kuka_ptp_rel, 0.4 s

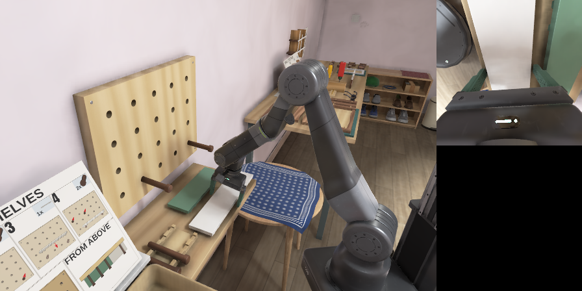R joints 41 40 94 2 37 80, 392 -372 22, 13 -8 -99, 83 -54 16, 105. Torso joints 392. Base. Camera 544 546 743, -12 -87 -47, -99 12 2

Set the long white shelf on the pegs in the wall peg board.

PTP_REL {A1 0.02, A2 -0.46, A3 -0.06, A4 0.02, A5 0.55, A6 -0.05}
GRIP(80.6)
